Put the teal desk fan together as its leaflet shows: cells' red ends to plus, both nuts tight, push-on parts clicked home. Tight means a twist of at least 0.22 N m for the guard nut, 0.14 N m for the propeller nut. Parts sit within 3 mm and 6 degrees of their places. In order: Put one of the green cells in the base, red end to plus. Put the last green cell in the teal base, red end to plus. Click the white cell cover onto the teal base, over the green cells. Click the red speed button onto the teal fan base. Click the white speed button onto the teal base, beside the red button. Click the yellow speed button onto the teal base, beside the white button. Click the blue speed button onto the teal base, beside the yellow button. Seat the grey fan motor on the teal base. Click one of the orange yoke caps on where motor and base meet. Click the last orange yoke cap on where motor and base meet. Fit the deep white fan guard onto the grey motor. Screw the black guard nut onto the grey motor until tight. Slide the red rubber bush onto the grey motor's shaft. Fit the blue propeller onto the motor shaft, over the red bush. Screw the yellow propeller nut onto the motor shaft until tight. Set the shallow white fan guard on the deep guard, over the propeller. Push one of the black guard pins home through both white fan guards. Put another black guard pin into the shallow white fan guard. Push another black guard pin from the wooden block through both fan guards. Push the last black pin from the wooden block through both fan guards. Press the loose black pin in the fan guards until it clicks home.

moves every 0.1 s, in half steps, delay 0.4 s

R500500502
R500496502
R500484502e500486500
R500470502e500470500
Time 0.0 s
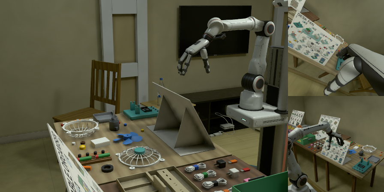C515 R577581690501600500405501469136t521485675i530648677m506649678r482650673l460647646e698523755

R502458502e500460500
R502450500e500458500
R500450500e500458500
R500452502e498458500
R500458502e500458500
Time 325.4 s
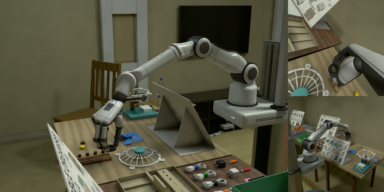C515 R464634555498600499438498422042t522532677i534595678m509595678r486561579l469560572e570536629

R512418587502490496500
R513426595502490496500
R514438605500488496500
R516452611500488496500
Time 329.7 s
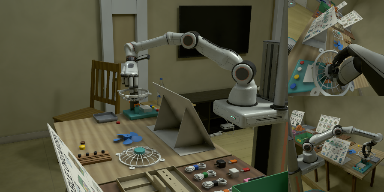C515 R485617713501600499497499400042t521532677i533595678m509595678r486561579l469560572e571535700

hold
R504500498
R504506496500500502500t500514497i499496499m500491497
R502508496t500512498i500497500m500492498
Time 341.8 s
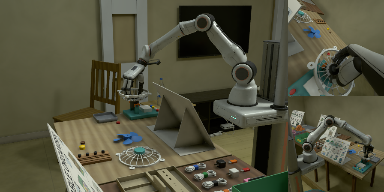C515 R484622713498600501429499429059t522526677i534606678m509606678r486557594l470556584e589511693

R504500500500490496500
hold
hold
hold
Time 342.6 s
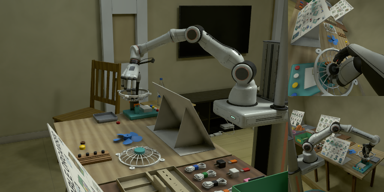C515 R485622713499600499473499404059t522526677i534606678m509606678r486557594l470556584e576527700

Rt500505500m500495500
Rt500505500i500496500m500495500
Rt500505500i500496500m500495500
Rt500504500i500496500m500495500
Rt499500500i500496500m500499500
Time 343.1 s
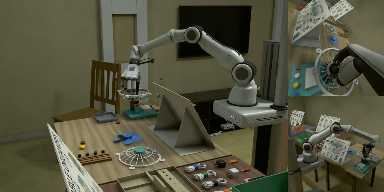C515 R485622714500600499473499404052t522530677i534603678m509603678r486557594l470556584e576528700

Ri500496500
Ri500496500m500500499
Rt500505499i500499500m500497499
Rt501511498i499498499m500495498r500501498l500500498
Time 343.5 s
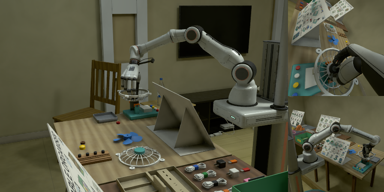C515 R485622713500600499473499404044t522533677i534598678m509599679r486557594l470556584e576528700

Rt501516497i499495499m500492498r500500496l501500496
R502496500500502500500t501517497i499493499m500492498r500500496
R502496498500514502500r500500496l501501496
R502498498500530502500i499493498m500491497r500500496l501501497
R504498498500550500500r500500496l501501497
R504498498500564500500r500501496l500501497
R504496498502570502500m499492498r500501496l500501497
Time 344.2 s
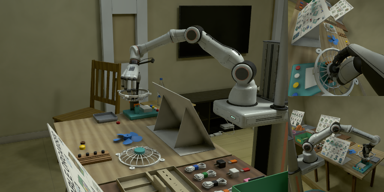C515 R485622714501600499472499404041t522535677i534596678m509598678r486557590l470556581e576528700

R504496498502570504500
R504496498502570504500r499501497l500501497
R504496498502570502500
R504496498502572502500
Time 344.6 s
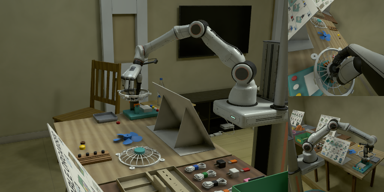C515 R485622713501600499441499419041t522535677i534596678m509598678r486557585l470557577e583518697

R504496498502568502500r500502498l500501499
R504496498504556502500
R504498498504542502500
R504498500502536500500m500490497r499502499
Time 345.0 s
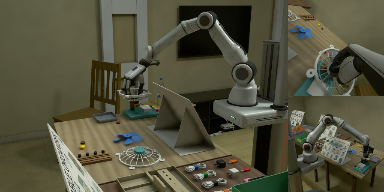C515 R485622713500600498408500461041t522535677i534596678m509598678r486558581l469559573e593507690

R504496500502532500500
R504498500502528500500
R504496498502526500500
R504496498502524500500
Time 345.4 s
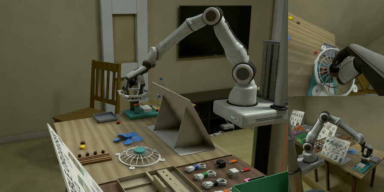C515 R485622713499600499400499503041t522536677i534597678m509599678r486560580l469560572e598501683

R504498500502522498500
R504496500502522498500
R504496500502522500500
R504496500502526500500
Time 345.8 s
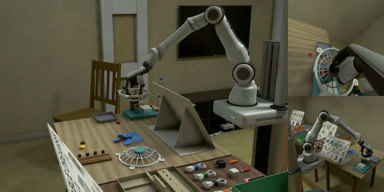C515 R485622713499600499404499527041t522536677i534597678m509599678r485561579l469560572e600500679

R504496500502528498500
R504496500502530498500
R504496500502534500500t500514497i499492498
R504496500502542500500
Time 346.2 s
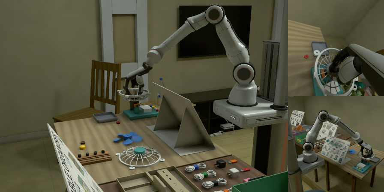C515 R485622713499600499410499543041t522536677i534597678m509599678r485561579l469560572e599499677

R504496500502556500500
R504496500502568500500
R504496500502572498500
R504494500502572498500
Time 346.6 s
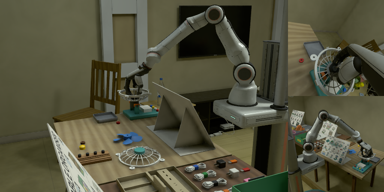C515 R485622713499600499423499564041t522536677i534597678m509599678r485561579l469560572e597500674

R504496500500572498500
R504496500500572498500
R504494500500570498500
R504496500500570498500
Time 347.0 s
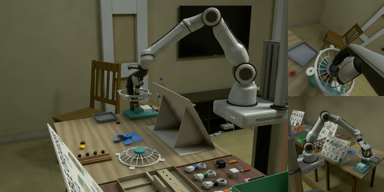C515 R484623713498600500457499590041t522536677i534597678m509599678r485561579l469560572e592503672

R504496500500570498500
R504496500500570498500
R504496500500570498500t498515496m500491497
R504496498498570500500
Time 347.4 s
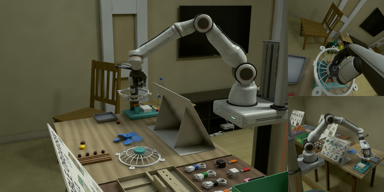C515 R484623713499600500510500599041t523535677i534597678m509598678r485561579l469560572e580512670

R504496500498570500500
R506496498498562500500
R504496498498550500500
R504496498498532500500
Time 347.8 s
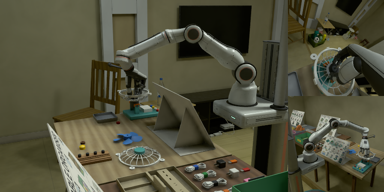C515 R484623713500600501560499580041t523535677i534596678m509598678r485561579l469560572e568527672

R504496496498514500500
hold
hold
Rt501513497i499495499m499493498
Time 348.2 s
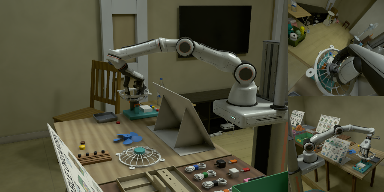C515 R484623714500600501589499545041t521535677i534596678m509598678r485561579l469560572e559544677

R504496496500500500500t500505499i500498499m500497499
Rt500499500i500501500m500501500
Ri500501500
Rt499498500i500502500m500502500
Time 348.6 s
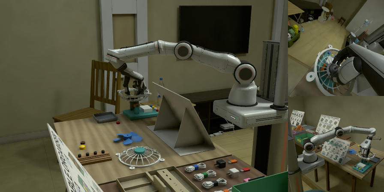C515 R484623714500600501592500539041t521535677i534596678m509598678r485561579l469560572e558548678

Rt499498500i500502500m500502500
Rt499495500i500505500m500505500r500499501l500499501
Rt500493499i499509500m500507499r500498506l501497504
Rt500495499i499507500r500498505l502495506
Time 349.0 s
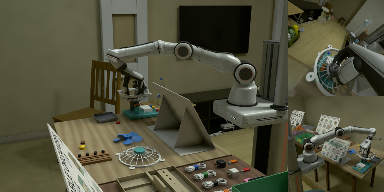C515 R484623714500600501592499539044t522533677i534597678m509599679r485561579l469560572e557548678

Rt501498500m500502500r500498509l501498505
R504498500500498500500r500500506l500499503
R504496500500482500500r500501505l500500502
R502496498500460500500r500500503l501500502
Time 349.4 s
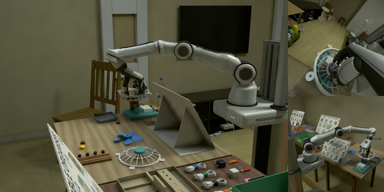C515 R484622713500600501592500539054t521528677i534603678m509604678r486560581l469559574e558548678

R502496496500444500500r500500503l501500502
R502496496502434500500r500499502l501500502
R502494498502428502500r500499502l500500503
R502494496502418500500
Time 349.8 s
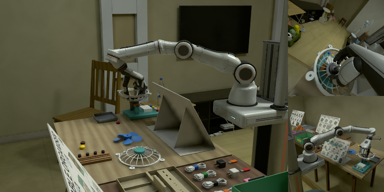C515 R484623714501600500588499548059t521526677i533607678m509607678r486559590l469556580e560541676

R504496498502414500500l500500502
R504496498502410502500
R504496496500408502500l501500501
R504494496500408500500
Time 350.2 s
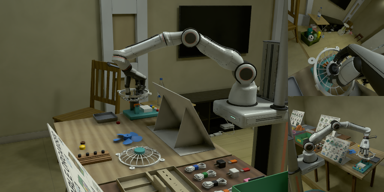C515 R484623713500600500559500580059t522526677i533607678m509607678r486558593l470555582e567527672

R504496498502410502500
R504496498500416502500
R506498498500422502500
R504498500500430502500
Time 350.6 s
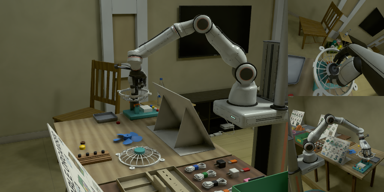C515 R484623713500600500496500600059t522526677i533607678m509607678r486557594l469555584e583510670

R504496500498442502500
R504498502498454502500t499500500
R504498502500464504500
R502496502500474502500
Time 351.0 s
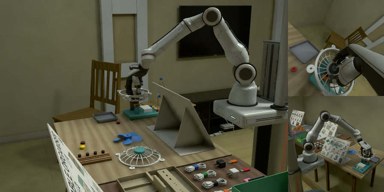C515 R485623713501600501437500578059t522526677i533607678m509607678r486557594l470555585e595501673

R502496502498476502500
R502498502498478502500
R504498502500478502500
R504498498500478500500
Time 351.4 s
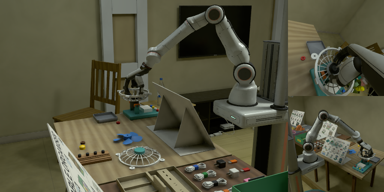C515 R485622713500600501412499548059t521526677i533607678m509607678r486557594l470555585e599500677

R502498500498478500500
R502498500498478500500
R502498500500476500500
R502498500500472502500
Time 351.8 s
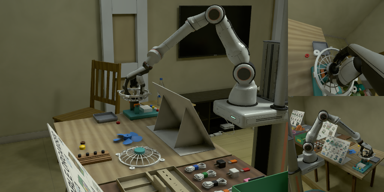C515 R485622713499600500406499534059t521526677i533607678m509607678r486557594l470555585e600500678

R502498500498468502500
R502498500498460500500
R502500500498450500500
R502498500498444500500
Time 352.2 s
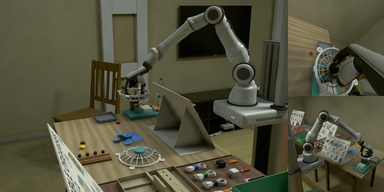C515 R485622713500600501401500517059t521526677i533607678m509607678r486557594l470555585e599500680

R502498502498438500500
R502498502498426500500
R502500502498414500500
R504502502498412498500
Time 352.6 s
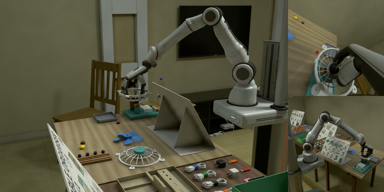C515 R485622713500600500401500487059t521526677i533607678m509607678r486557594l470555585e597503685

R504502502498414496500
R504500502498426496500
R504500502498444496500
R506500500500468496500
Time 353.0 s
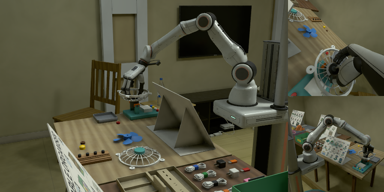C515 R484622713498600500423499436059t521526677i533607678m509607678r486557594l470555585e589511693

R504502498500488496500
R504498498
hold
hold
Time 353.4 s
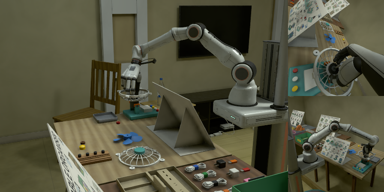C515 R484622714498600499468499405059t521526677i533607678m509607678r486557594l470555585e577525699

hold
Rt500505500i500496501m500495500
Rm500494500
Rt500505500i500495500m500494500
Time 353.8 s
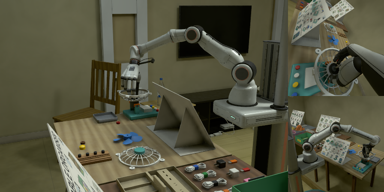C515 R485622714500600499473499404059t521526677i533607678m509607678r486557594l470555585e576527700

Rt500504500i500493500m500494500
Rt500504500i500493500m500494500
Rt500504500i500494500m500499500
Rt500501499i500498499m500498499
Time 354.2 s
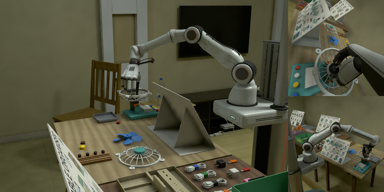C515 R485622714500600499473499404049t521531677i533603678m509601678r486557594l470555585e576528700

Rt500507499i500496499m499495498r500500498l500500499
Rt501513497i499493498m499492497r500500496l501500496
Rt501516497i499492498m499491497r500500496
R502498500500506500500r500500496l501501496
R502498500500520500500i499492498r500500496l501501496
R504498498500536502500r500500496
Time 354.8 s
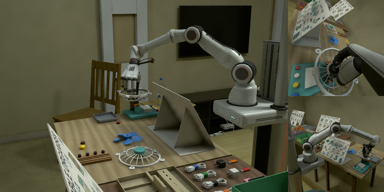C515 R485622713500600499473499404044t521532677i534597678m509599678r486557593l470556584e576528700

R504496498500554502500r500501496l500501497
R504496498500566502500r500501496l500501497
R504498498500572502500
R504496500502572502500r499501496l500501497
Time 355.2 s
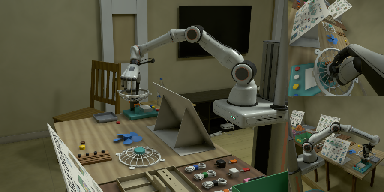C515 R485623713501600499467499406042t521534676i534596678m509598678r486557588l470556579e577526699

R504496498502570502500
R504496498502570504500
R504496498502570504500r500502498l500501499
R504496498502566502500
